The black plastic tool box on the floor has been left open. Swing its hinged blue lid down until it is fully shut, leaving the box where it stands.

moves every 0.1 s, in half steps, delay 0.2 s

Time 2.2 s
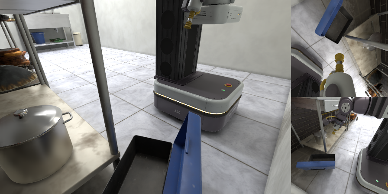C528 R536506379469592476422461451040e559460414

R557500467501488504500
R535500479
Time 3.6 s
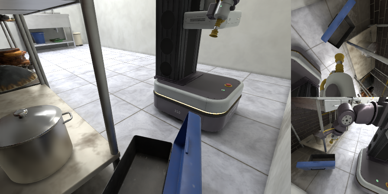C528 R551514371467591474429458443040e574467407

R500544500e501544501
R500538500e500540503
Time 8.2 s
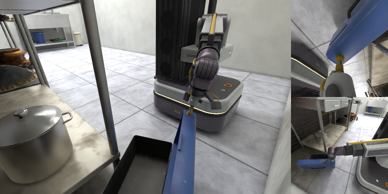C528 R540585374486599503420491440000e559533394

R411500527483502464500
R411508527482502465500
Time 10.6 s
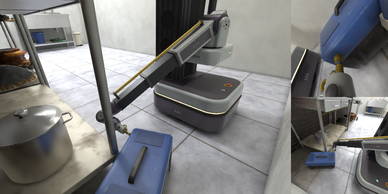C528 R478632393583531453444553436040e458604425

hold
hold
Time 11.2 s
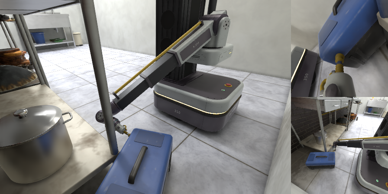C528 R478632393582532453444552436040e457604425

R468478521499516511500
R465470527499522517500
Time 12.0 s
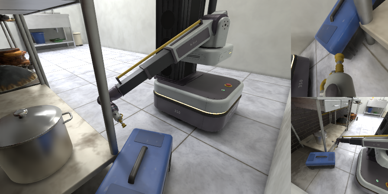C528 R469621401560547435420538453040e459588440

R504454516500522521500
R505466512501518518500
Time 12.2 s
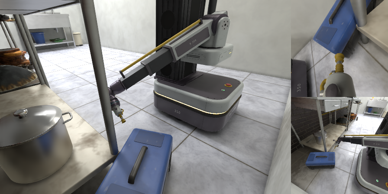C528 R468615404549552431413531461040e464581445

R504480507
hold
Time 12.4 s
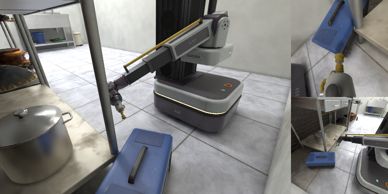C528 R469611405541556428409525468040e469575448

hold
hold
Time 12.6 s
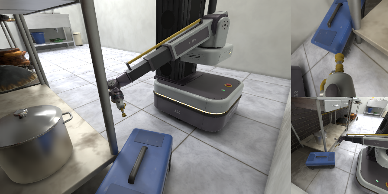C528 R469609406537557426407522471040e473572450

hold
hold
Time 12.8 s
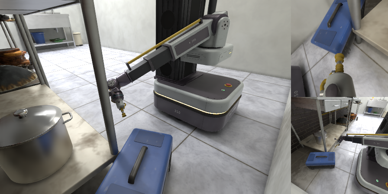C528 R469609406537557426407522471040e473572450

R500498500
hold
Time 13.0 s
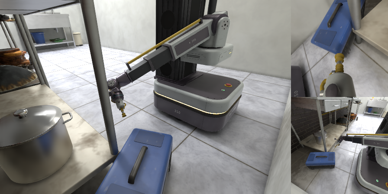C528 R469609406537557426407522471040e473572450

hold
hold
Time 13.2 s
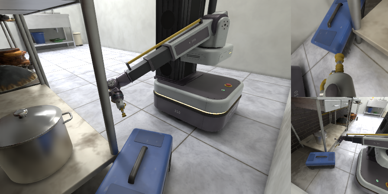C528 R469609406537557426407522470040e473572450

hold
hold
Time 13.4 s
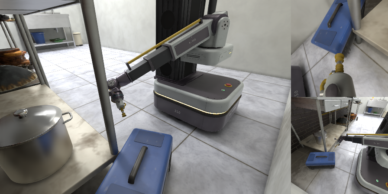C528 R469609406537557426407522470040e473571450

hold
hold
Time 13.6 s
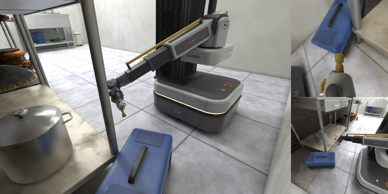C528 R469609406537557426407522470040e473571450

hold
hold
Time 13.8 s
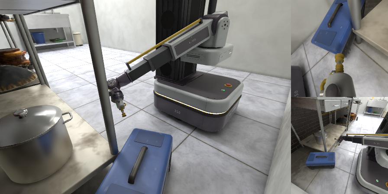C528 R469609406537557426407522470040e473571450

hold
hold
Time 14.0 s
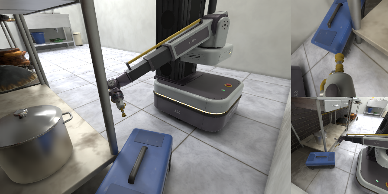C528 R469609406537557426407522470040e473571450

done
